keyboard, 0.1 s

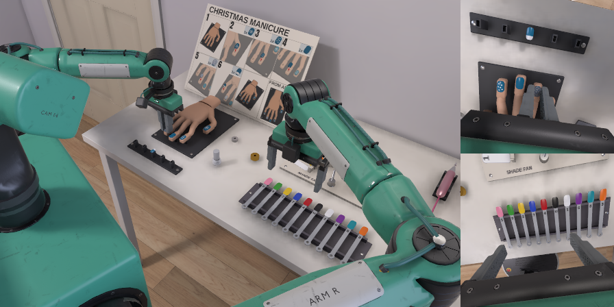R 146 651 656, -1 100 1, 81 1 -59, 110. L -190 745 952, 0 100 0, -80 0 60, 11. Base. Camera 793, 0 67 75, 100 0 0

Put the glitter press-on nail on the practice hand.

L> r1 z7
